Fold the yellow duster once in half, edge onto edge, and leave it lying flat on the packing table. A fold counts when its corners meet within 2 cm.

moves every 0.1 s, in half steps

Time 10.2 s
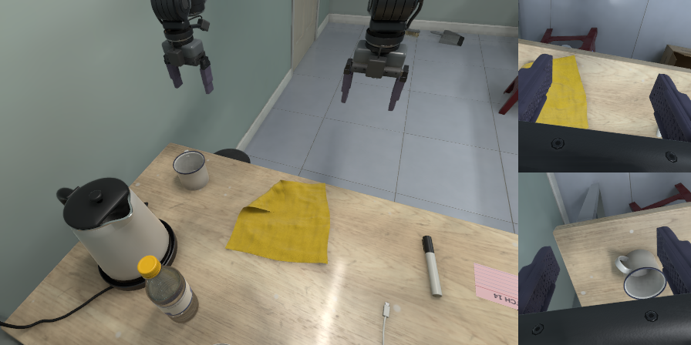C548 R445604430500600500592500461094e469549518 L556598391500600500592500461094e584551477

hold
B502504500
B508514500
B515527500
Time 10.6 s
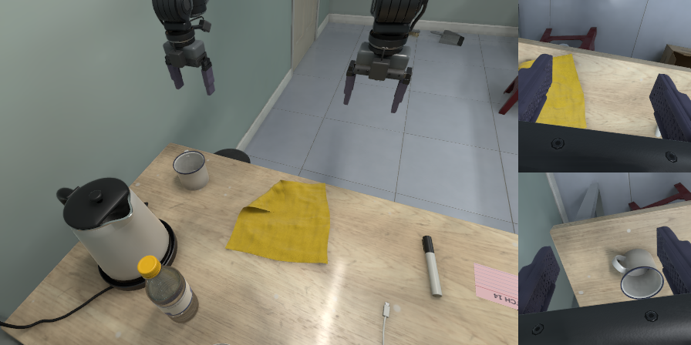C548 R446604429500600500592500460094e471549515 L557598390500600500592500461094e586551475

B521538500
B526546500
B528549499
B527548499
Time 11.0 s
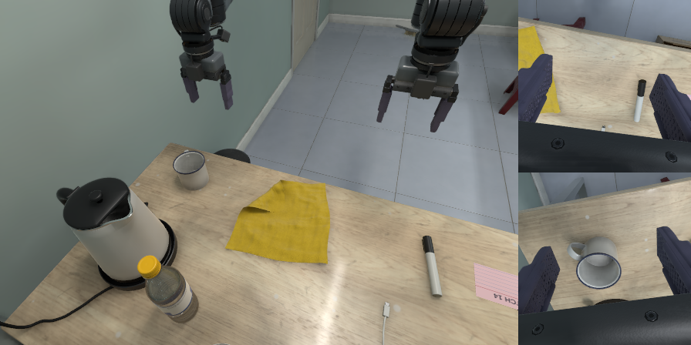C548 R462604408500600500592500460094e484549498 L573598369500600500592500460094e599551457

B523542500
B518533500
B512521500
B505508500
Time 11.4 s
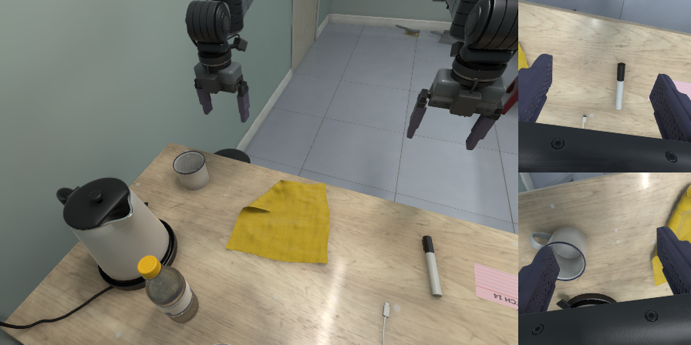C548 R472604396500600500592500460094e495549484 L582597356500600500592500460094e609551443

hold
hold
hold
hold
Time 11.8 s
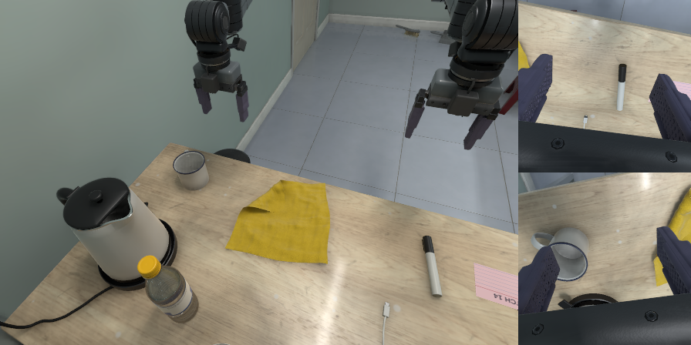C548 R471604397500600500592500460094e494549484 L581598357500600500592500460094e609551443

hold
hold
R499492486497498501460 L486494492497498501460
R500484466492496502460 L470488484492496502460
R499472440484494505460 L447478469484494505460
